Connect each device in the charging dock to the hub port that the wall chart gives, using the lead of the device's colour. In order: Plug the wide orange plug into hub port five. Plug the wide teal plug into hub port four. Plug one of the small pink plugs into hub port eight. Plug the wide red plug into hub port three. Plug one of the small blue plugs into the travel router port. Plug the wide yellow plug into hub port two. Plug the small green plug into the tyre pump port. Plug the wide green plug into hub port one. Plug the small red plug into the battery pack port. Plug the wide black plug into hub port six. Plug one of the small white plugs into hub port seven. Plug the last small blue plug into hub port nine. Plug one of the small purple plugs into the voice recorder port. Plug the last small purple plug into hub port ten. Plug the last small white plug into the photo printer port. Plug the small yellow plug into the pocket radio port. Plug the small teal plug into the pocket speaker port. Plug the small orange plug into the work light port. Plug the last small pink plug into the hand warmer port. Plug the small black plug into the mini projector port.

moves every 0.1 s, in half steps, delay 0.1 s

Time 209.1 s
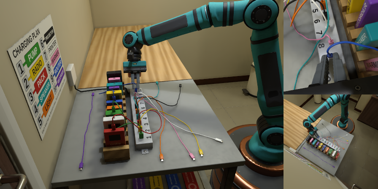C532 R487635477503580441400497491011

hold
hold
hold
R502498500
R502502500500502500500
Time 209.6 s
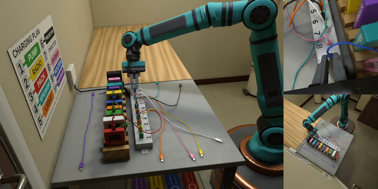C532 R486635477503580441400497491011

R502506502
R502510500
R502510500
R502510500
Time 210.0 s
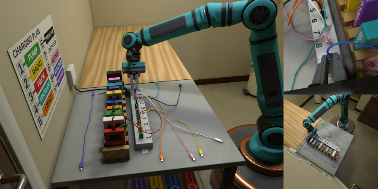C532 R486637477503580440400497492011

R502510500
R502510498
R502512498
R502516496
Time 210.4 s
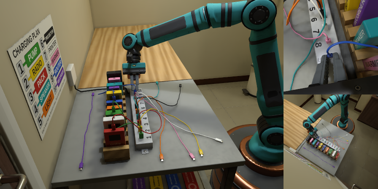C532 R486638478502580440400496492011

R502520496
hold
hold
R502510498502500498500
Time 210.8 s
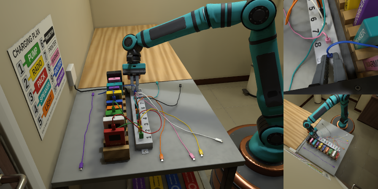C532 R486639477502580439400496492011

R502506498
R502500498
hold
hold
R502500498500500500511
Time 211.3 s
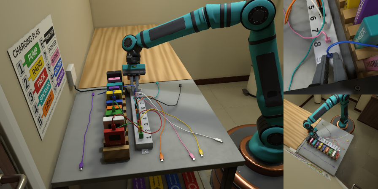C532 R486639477503580440400497492011

hold
hold
hold
R502496500
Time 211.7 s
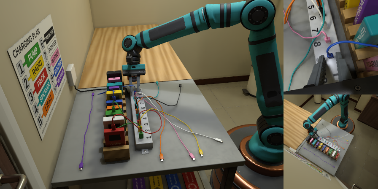C532 R486640477503580440400497492022

R502490504
R503480512
R502460522
R501436530
R499404530
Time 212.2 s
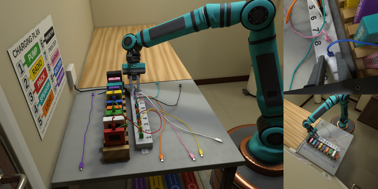C532 R486636480503580440400497492022

R500378524500498502500
R496362506499490508500
R489362483499480514500
R480378452496464526500
